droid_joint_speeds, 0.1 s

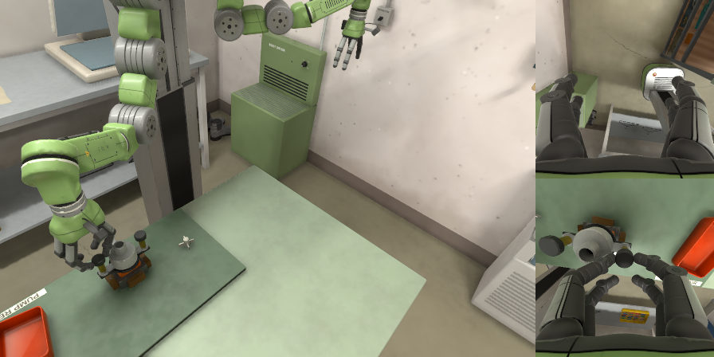R joints 65 10 18 88 113 156 139, 263 -587 123, 0 0 -100, -1 -100 0, 23, tips 19 -19 148, 18 20 147, -18 18 147, -18 -17 147. L joints 39 -7 93 32 108 162 158, 418 474 288, 0 0 -100, 0 -100 0, 126, tips 18 74 147, 18 -74 147, -18 -74 147, -18 74 147. Torso joints 808. Base. Camera 775 -781 745, -35 67 -65, 85 52 8

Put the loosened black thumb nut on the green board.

[0.00, -0.01, 0.09, -0.13, 0.10, -0.11, -0.71, 0.94, 0.000, 0.019, -0.005, 0.000, -0.021, -0.009, 0.000, -0.008, -0.010, 0.000, 0.000, 0.000, 0.00, 0.00, 0.00, 0.00, 0.00, 0.00, 0.00, 0.00, 0.000, 0.000, 0.000, 0.000, 0.000, 0.000, 0.000, 0.000, 0.000, 0.000, 0.000, 0.000, 0.000, 0.000, 0.000, 0.00]
